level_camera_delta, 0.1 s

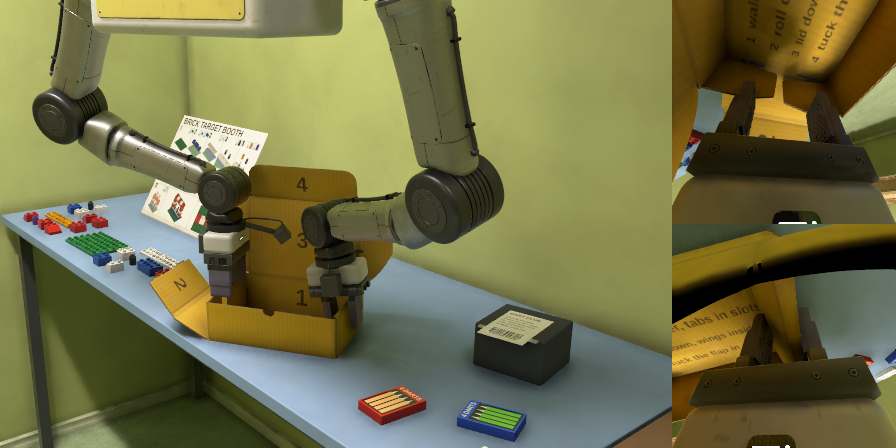R 19 516 1228, 16 99 -5, 94 -17 -30, 32. L -191 475 1291, 0 100 -1, -21 0 -98, 60. Base. Camera 556, 0 27 96, 100 -1 0

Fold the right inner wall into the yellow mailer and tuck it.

R510522496496500490490 L500506500499500500501 B500500500
